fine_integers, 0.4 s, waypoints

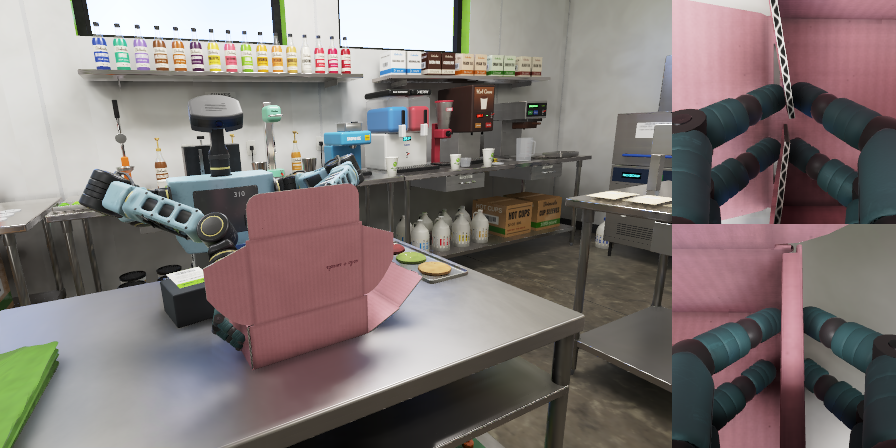R 708 -93 41, 71 3 -70, 5 -100 0, 6, tips 18 -7 130, 19 15 130, -19 14 129, -19 -13 128. L 664 119 39, 42 1 -91, 3 -100 1, 0, tips 19 10 130, 19 -6 127, -19 -9 126, -19 8 126. Base. Camera 1343 -209 390, -88 41 -24, 43 90 -5
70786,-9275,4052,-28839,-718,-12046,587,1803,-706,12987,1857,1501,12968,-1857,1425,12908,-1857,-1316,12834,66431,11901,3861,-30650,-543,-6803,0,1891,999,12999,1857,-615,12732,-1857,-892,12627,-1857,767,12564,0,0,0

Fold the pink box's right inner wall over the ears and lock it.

70876,-9274,4019,-28757,-694,-12168,0,1894,-170,12778,1857,1091,12847,-1857,1029,12776,-1857,-1328,12829,66483,11882,3734,-30657,-547,-6791,3591,1890,2704,13093,1857,-2579,13032,-1857,-2816,13024,-1857,2549,12992,1,1,-4
